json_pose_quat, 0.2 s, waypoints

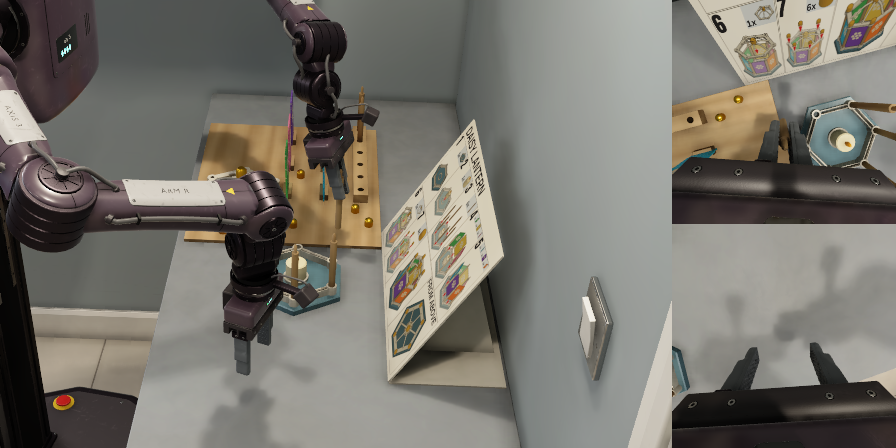R 481 -231 96, -1 0 -100, -19 -98 0, 64. L 539 186 138, 26 -5 -97, -17 -98 0, 11. Base. Camera 768 -1345 1123, -12 82 -57, 98 18 4
{"right": {"position": [0.481, -0.231, 0.096], "rotation": [0.001, -0.995, 0.098, 0.003], "gripper": 0.064}, "left": {"position": [0.539, 0.186, 0.138], "rotation": [0.011, 0.988, -0.087, 0.130], "gripper": 0.011}, "base": [0.000, 0.000, 0.000]}

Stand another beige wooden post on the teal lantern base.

{"right": {"position": [0.481, -0.231, 0.095]}, "left": {"position": [0.541, 0.145, 0.136], "rotation": [0.016, 0.984, -0.121, 0.129], "gripper": 0.000}}
